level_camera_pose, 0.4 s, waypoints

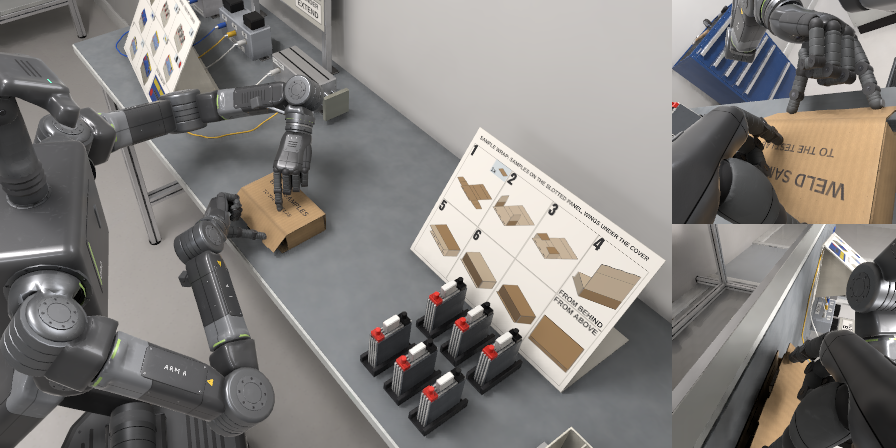R -199 1025 987, 66 56 50, -60 0 80, 72, tips 13 -13 123, 14 106 124, 6 44 74, -10 40 66, -22 39 59. L -114 1001 1049, -3 98 -17, 20 18 96, 68, tips 15 13 123, 16 -96 126, 6 -43 74, -10 -40 66, -21 -40 59. Base. Camera 1055, 0 72 69, 100 0 0
R450756497566556550440500580072t500500500i500500500m500500500r500500500l500500500 L471750512497598483520518596068t500500500i500500500m500500500r500500500l500500500 B500500500

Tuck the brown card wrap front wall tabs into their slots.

R452759498566556550440500580072t504501500i501500500 L471750513495598478521522595068t501499501i500496499
